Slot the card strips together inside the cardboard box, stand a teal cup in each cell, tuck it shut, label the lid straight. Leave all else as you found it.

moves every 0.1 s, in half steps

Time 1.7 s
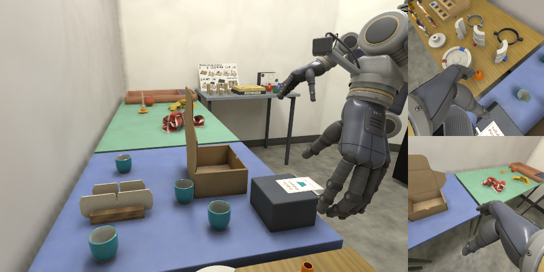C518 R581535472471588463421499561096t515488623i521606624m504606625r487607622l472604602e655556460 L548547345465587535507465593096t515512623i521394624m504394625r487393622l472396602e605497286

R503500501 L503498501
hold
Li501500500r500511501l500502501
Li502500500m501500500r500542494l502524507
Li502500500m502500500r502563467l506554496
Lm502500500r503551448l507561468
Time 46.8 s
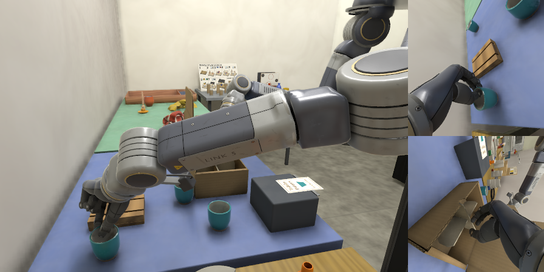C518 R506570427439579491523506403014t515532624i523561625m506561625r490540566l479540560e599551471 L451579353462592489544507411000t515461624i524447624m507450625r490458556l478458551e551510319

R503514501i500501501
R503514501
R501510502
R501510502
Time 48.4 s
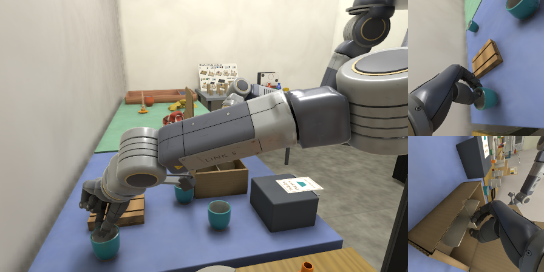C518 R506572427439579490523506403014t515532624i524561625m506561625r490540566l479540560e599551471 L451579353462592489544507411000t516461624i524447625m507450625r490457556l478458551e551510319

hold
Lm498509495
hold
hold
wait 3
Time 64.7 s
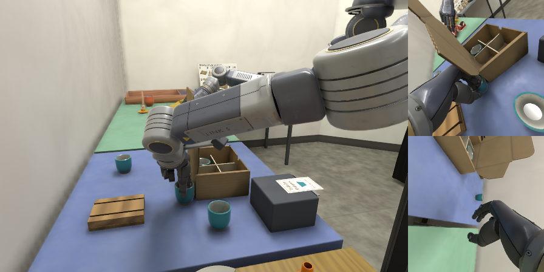C518 R481562498439579512476497403036t515521624i524572625m506572625r490540566l479540560e584537490 L488579389503600508504508400003t515463625i524446626m507445626r490459566l478461560e547505322

L501492497t501492497i499503498m499503498r500500499l501500499
L498486492t501485494i498505497m499506496r500500497l501500497
L495478473502498499500t502481492i498508496m499508495e501486490
L496472449t502483494r500500497l501500497e508482479
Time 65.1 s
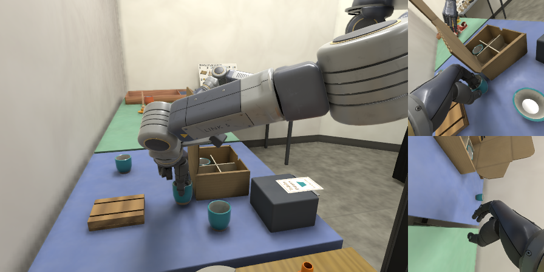C518 R481563498439579512476497403036t515521624i524572625m506572625r490540566l479540560e584537490 L487576384503600508505508400000t515461624i523446625m506445625r490460563l479461557e547503321

L502468432500498500500m500509496r500500497l501499497e517482469
L508462426m500509496e523480464
L520458428500498500500r500500497l500500498
L534454436500496500500l500500498
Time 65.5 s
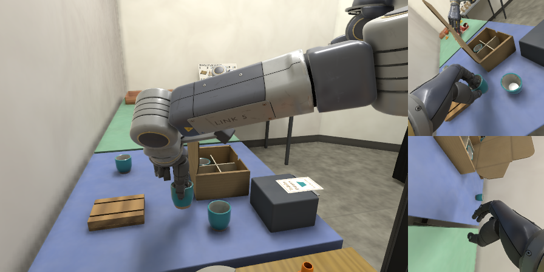C518 R481562498439579512476497403036t515521624i524572625m506572625r490540566l479540560e584537490 L489568369503600508507508401000t515461624i524446625m507445625r490460560l479461554e553498312

L552454453500496500500t501484494r500499497l500500498
L563456470500496500500e553470448
L572460492e554470454
L578466510499496498500r500499498l500499499e549470462
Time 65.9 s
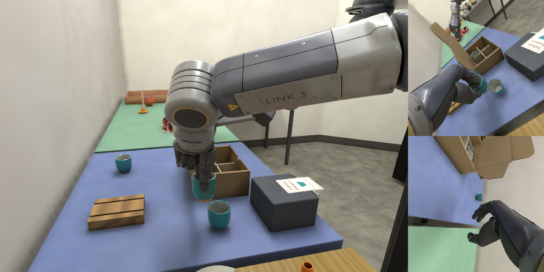C518 R481562498439579512476497403036t515521624i524572625m506572625r490540566l479540560e584537490 L503559364502600508509508401000t515461624i524446625m507445625r490459558l479460552e566492300

L578472531e543472470
L576478546500496500500e529480483
L564484565r499499499l500499499e509484495
L551490579502496499500e485480506
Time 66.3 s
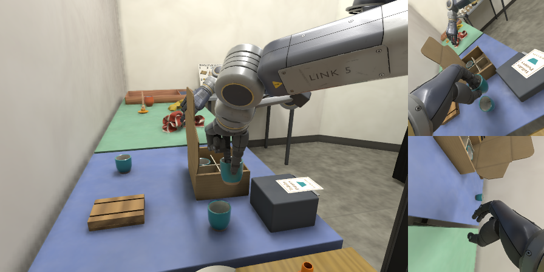C518 R481562498439579512476497403036t515521624i524572625m506572625r490540566l479540560e584537490 L518555375502600508512508401000t515461624i524446625m507445625r490458556l478459551e573487295

L536494593e459482522
L520494602500496500500e440480535
L509498606e425482551
L500500607500496500500e422482560
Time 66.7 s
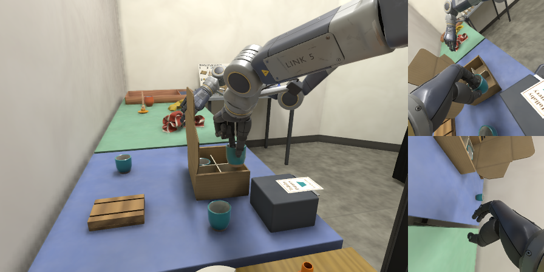C518 R481562498439579512476497403036t515521624i524572625m506572625r490540566l479540560e584537490 L521554397503600508515507401000t515461624i524446625m507445625r490457556l478459551e561482302

L493500606e422482569
L489500604501496502500e425482581
L485502601e433486583
L483502598503496501500e443492585
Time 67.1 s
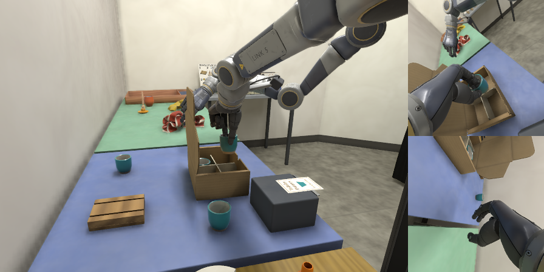C518 R481562498439579512476497403036t515521624i524572625m506572625r490540566l479540560e584537490 L518555420502600508517508402000t515461624i524446625m507445625r490457556l478459551e545478319

L484502584e456498575
L489502564
L495500535
hold
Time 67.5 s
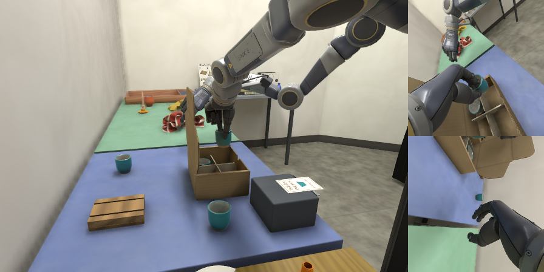C518 R481563498439579512476497403036t515521624i524572625m506572625r490540566l479540560e584537490 L516556432502600509518508402000t515461624i524446625m507445625r490457556l478459551e538477332

hold
hold
L502498499
hold
L500500500
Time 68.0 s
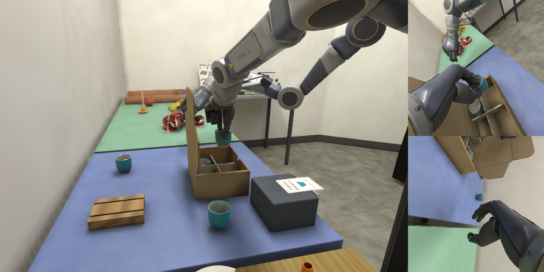C518 R481562498439579512476497403036t515521624i524572625m506572625r490540566l479540560e584537490 L516556431502600509518508402000t515461624i524446625m507445625r490457556l478459551e538477332

L499506498
L498516497
L497530495
L497544495
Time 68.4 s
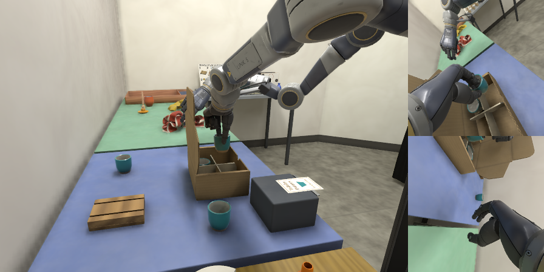C518 R481562498439579512476497403036t515521624i524572625m506572625r490540566l479540560e584537490 L515561431502600509518508402000t515461624i524446625m507445625r490457556l478459551e538481332

L499556494e498540508
L501560497
L502556499
L502544499
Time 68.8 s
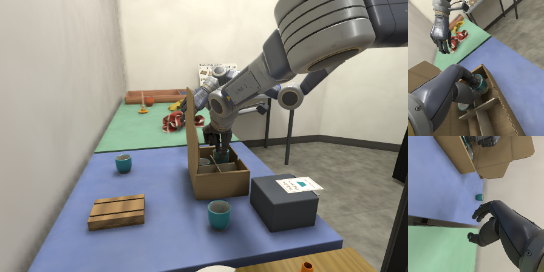C518 R481562498439579512476497403036t515521624i524572625m506572625r490540566l479540560e584537490 L514574430502600509518508402000t515461624i524446625m507445625r490457556l478459551e538490333

L502530499
L502518499
L503510501
Li498507498m499510495
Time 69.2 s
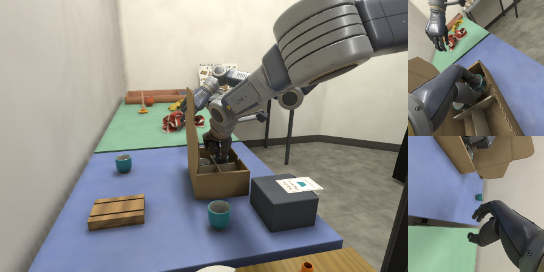C518 R481562498439579512476497403036t515521624i524572625m506572625r490540566l479540560e584537490 L514578430502600509518508402000t515461624i524446625m507445625r490457556l478459551e538494334

hold
L502498499
hold
hold
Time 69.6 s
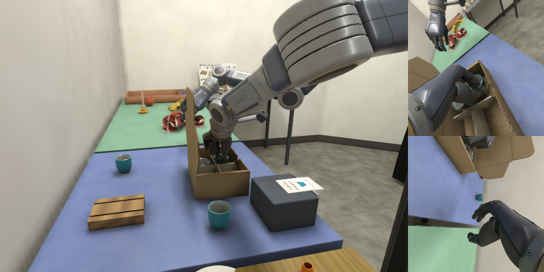C518 R481562498439579512476497403036t515521624i524572625m506572625r490540566l479540560e584537490 L514578430502600509518508402000t515461624i523446626m507445625r490457556l478459551e538494334

L502500499t501492498i500504499m499505498
Lt500499500i501500500m500501500
Lt500501500i500498500m500498500
L503496498t500502500i500497500m500497500
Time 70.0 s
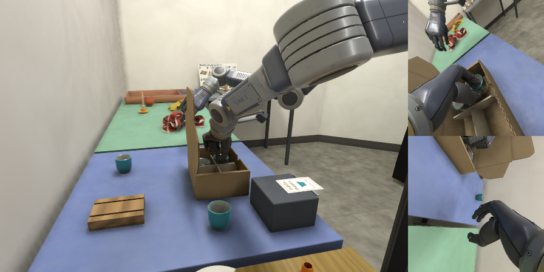C518 R481562498439579512476497403036t515521624i524572625m506572625r490540566l479540560e584537490 L514578430502600509518508402004t515463625i524445626m507443626r490457556l478459551e538495334

L504490500t500503499i499496499m500496499
L502484499t500508500i500490500m500492500r500501502l500501501
L499474498501500502500t500515500i500484500m500485500r501503503l501502505e496476500
L497468495502500503500m500488500r500502506l500501504e502478487
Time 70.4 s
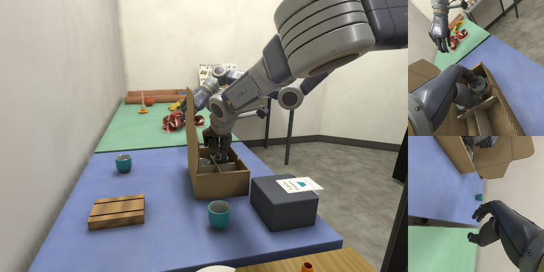C518 R481563498439579512476497403036t515521624i524572625m506572625r490540566l479540560e584537490 L514574430501600509518509402027t515474625i523432626m507432625r490460558l478460554e538491333

L492468486508500509500r500501504l501502504e514500469
L486476476515502514500r500500503l501501504e527524452
L482486469520504518500r500500502l501500504e541554443
L478494467522502522500r500500502
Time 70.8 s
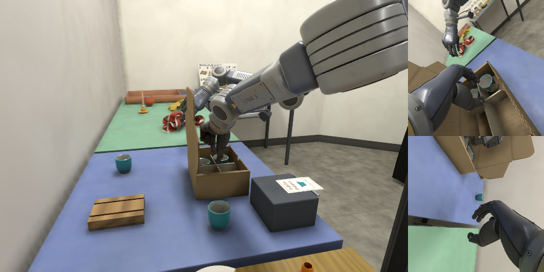C518 R481562498439579512476497403036t515521624i524572625m506572625r490540566l479540560e584537490 L510569425490597521515522404036t515479625i523427626m507428625r490460563l479461558e543495324

L480502470520500518500r500500502l500500502
L484510477515502514500r500500502
L491518489508502509500r500500502
L497522499
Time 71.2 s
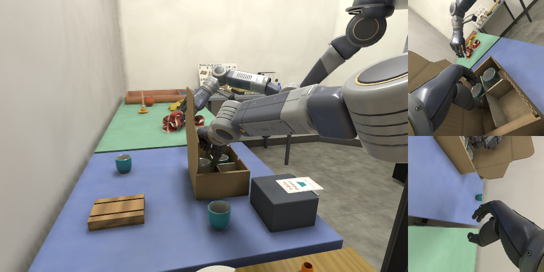C518 R481562498439579512476497403036t515521624i524572625m506572625r490540566l479540560e584537490 L506572422481593531511533406037t515479625i523427626m507428625r490460565l478461560e554511317

L500518507
L502510511500500500500
L500502512
L500500512
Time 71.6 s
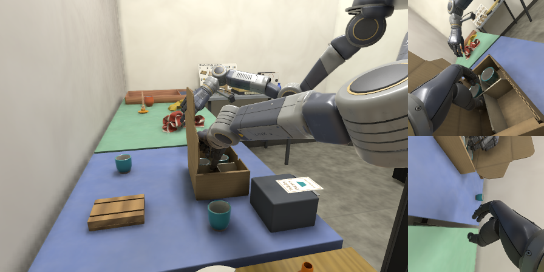C518 R481562498439579512476497403036t515521624i524572625m506572625r490540566l479540560e584537490 L506574424482593530512533406037t515479625i523427626m507428625r490460566l478461560e554513319

L501498509
L500498504
hold
hold
L503498501
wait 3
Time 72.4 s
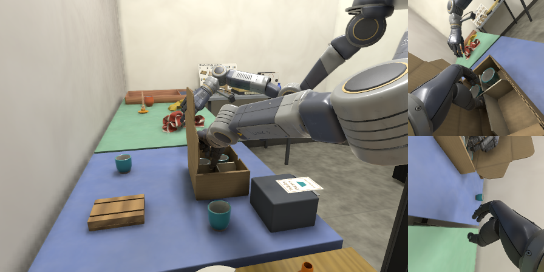C518 R481562498439579512476497403036t515521624i524572625m506572625r490540566l479540560e584537490 L505574425481593530512533406037t515479625i523427626m507428625r490460566l478461560e553513320

L502492499
L502486496
L507476491
L511468487499502503500e497470483
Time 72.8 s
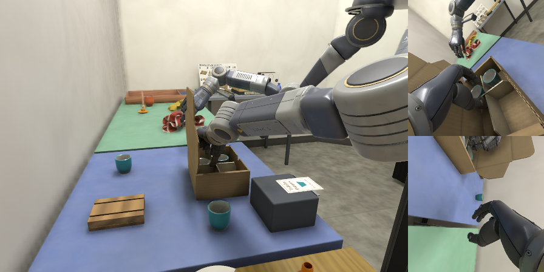C518 R481562498439579512476497403036t515521624i524572625m506572625r490540566l479540560e584537490 L506571424481593530511533406037t515479625i523427626m507428625r490460566l478461560e553511319

L515460475497504506500
L522454462494508510500
L527452452494510513500
L532456444492512514500
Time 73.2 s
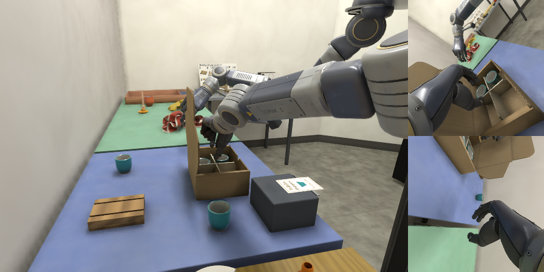C518 R481562498439579512476497403036t515521624i524572625m506572625r490540566l479540560e584537490 L510562416476593528504530405037t515479625i523427626m507428625r490460566l478461560e556502310

L531464447492512514500e536470458
L526470454493510511500
L520480467493508509500
L514488480496506505500
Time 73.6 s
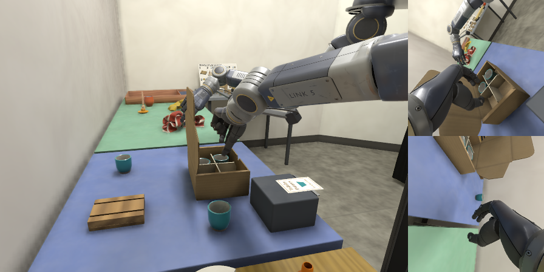C518 R481562498439579512476497403036t515521624i524572625m506572625r490540566l479540560e584537490 L515555406470592525495525403037t515479625i523427626m507428625r490460566l478461560e563497302

L507494491
hold
hold
L503498501
hold
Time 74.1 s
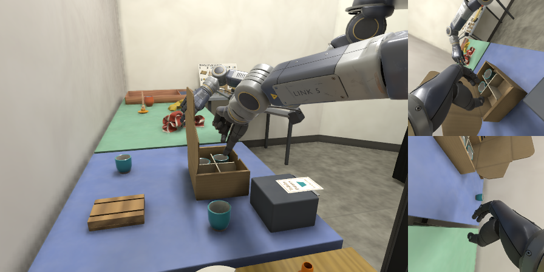C518 R481562498439579512476497403036t515521624i524572625m506572625r490540566l479540560e584537490 L515555405470592525493524403037t515479625i523427626m507428625r490460566l478461560e564497301

B500496506
B501489517
B502480529
B503472540
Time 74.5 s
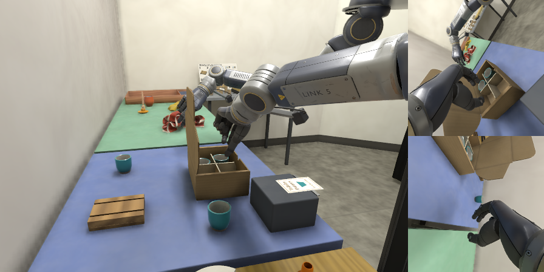C518 R478562494439579510481497402036t515521624i524572625m506572625r490540566l479540560e581537492 L516555403468592524498524403037t515479625i523427626m507428625r490460566l478461560e570496303

B504465549
B505460558
B505456565
B506452571
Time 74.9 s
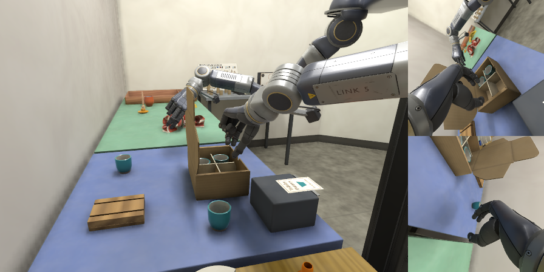C518 R468562486438579500495497400036t515521624i524572625m506572625r490540566l479540560e568537498 L519555401465592519512524404037t515479625i523427626m507428625r490460566l478461560e590496310

B507449575
B508448577
L499500503498500501500 B508448577
B507450575
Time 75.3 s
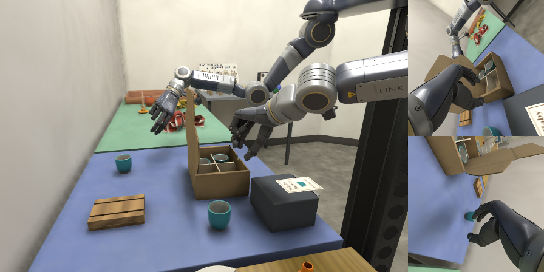C518 R454562465440579484521497402036t515521624i524572625m506572625r490540566l479540560e550537503 L526555396461592509536524410037t515479625i523427626m507428625r490460566l478461560e615496325

B506452571
B506456565
B505461558
B504467550
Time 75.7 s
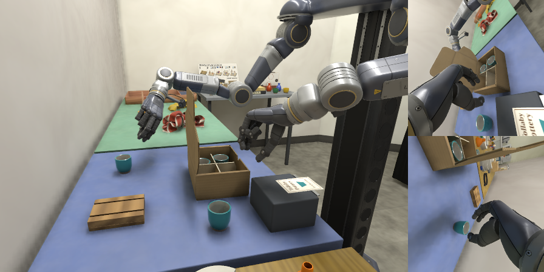C518 R447562447444579473540497409036t515521624i524572625m506572625r490540566l479540560e534537503 L531555394460592501554524419037t515479625i523427626m507428625r490460566l478461560e633496342

B503473540
B502480528
B501489516
L504498500
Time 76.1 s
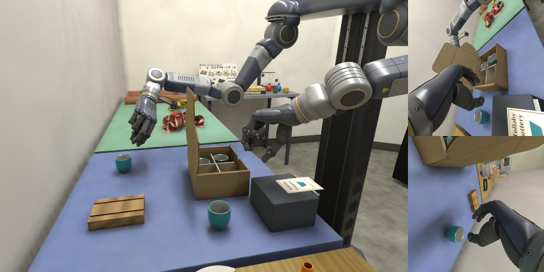C518 R445563439447579468549497413036t515521624i524572625m506572625r490540566l479540560e526537502 L533555394461592497561524424037t515479625i523427626m507428625r490460566l478461560e640496351

hold
hold
hold
hold
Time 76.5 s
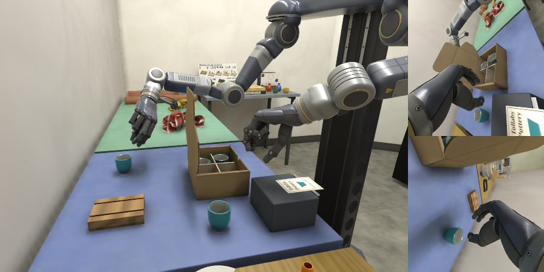C518 R446562438447579468549497413036t515521624i524572625m506572625r490540566l479540560e526537502 L534555393460592497561524424037t515479625i523427626m507428625r490460566l478461560e640496350

R499500503499504498500 L495502496498502501500
R496500500500508496500 L489508485496504500500
R492502495500514493500 L482516473492506502500
R488502495499520491500 L475524461489508504500
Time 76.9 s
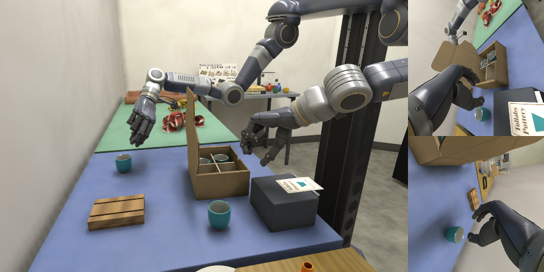C518 R445563438448580470545496411036t515521624i524572625m506572625r490540566l479540560e526537502 L532556391460592496559522422037t515479625i523427626m507428625r490460566l478461560e639499351

R485504495500526488500 L465532449487510505500e471532506
R483504494499530487500 L458536441482512506500
R482506492498530485500 L456538438481512507500
R482506492500532484500 L457538439482512506500
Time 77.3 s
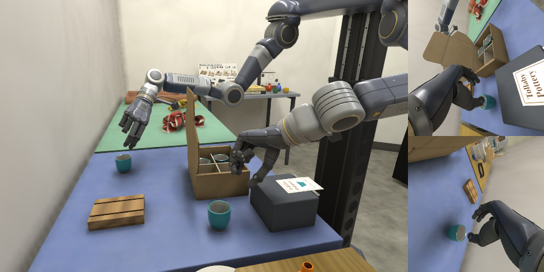C518 R440565437451585481523491403036t515521624i524572625m506572625r490540566l479540560e526536499 L522564377455589488551514415037t515479625i523427626m507428625r490460566l478461560e632507353

R482506492500532484500 L463532445484510505500
R482508490498532485500 L470526457486510504500e460512507
R483510491498532485500 L480518470490506503500
R485510490500532484500 L487510482495504503500
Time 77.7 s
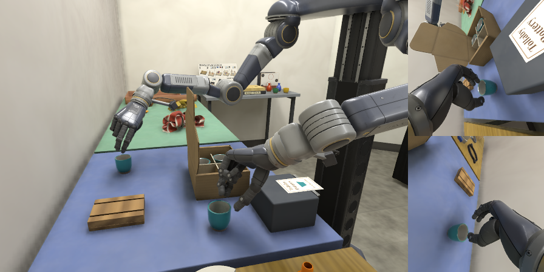C518 R436567435459591492497490401036t515521624i524572625m506572625r490540566l479540560e524533496 L515571366452586483544508411037t515479625i523427626m507428625r490460566l478461560e624511355

R487510489500532484500 L495504491
R488512488499530487500
R491510489500526488500
R493508492500522488500
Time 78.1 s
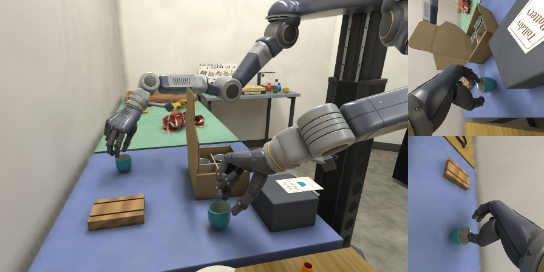C518 R434570432469595500474491404036t515521624i524572625m506572625r490540566l479540560e522530493 L514571365451585483543507410037t515479625i523427626m507428625r490460566l478461560e623512355

R495504496499516491500
R499504498500512496500
R500502500
hold
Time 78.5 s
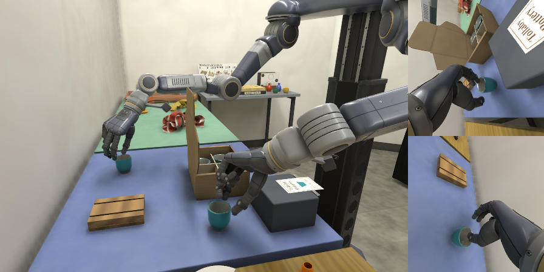C518 R433571432474596503465493407036t515521624i524572625m506572625r490540566l479540560e521528491 L514571365451585483543507410037t515479625i523427626m507428625r490460566l478461560e623512355

hold
R501502502t500504500i500497500m500496500 L501504502t500495500i500505500m500504500
R499508503i500496500m500495500 L500510500t500494500i500506500
R499514503t500505500i500496500 L497516499i500506500m500505500
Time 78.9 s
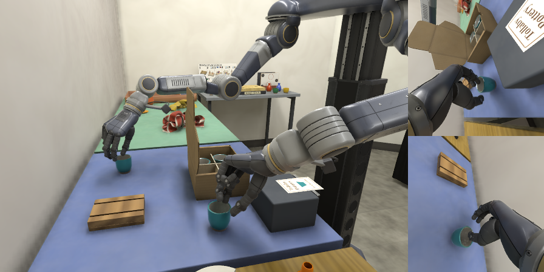C518 R432573432473596503465493407029t515524625i524569625m506568625r490540566l479540560e521528491 L514573365451585483543507410028t515474625i523432626m507431625r490460566l478461560e623512355

R500520504t500505500i500496500m500495500 L497522499t500495500i500506500m500505500
R500524504t500505500i500496500m500495500 L497524499t500495500i500506500m500505500
R502524503t500505500i500496500m500495500 L499522498497500499500t500495500i500506500m500505500
R501516502t500504500i500496500m500495500 L498518501t500495500i500506500m500505500
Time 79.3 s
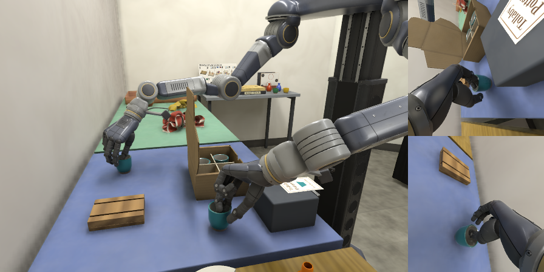C518 R432578432473596502465493407018t515530625i524564625m506562625r490540566l479540560e521528491 L513578364451585482543506410016t515469625i523439626m507437625r490460566l478461560e621515357

R501510502t500504500i500496500m500495500 L500512500t500495500i500506500m500505500
Rt500505500i500496500m500495500 L500504500t500495500i500506500m500505500
Rt500505500i500496500m500495500 Lt500495500i500507500m499500500
Rt500505500i500496500m500495500 Lt500495500i500506499
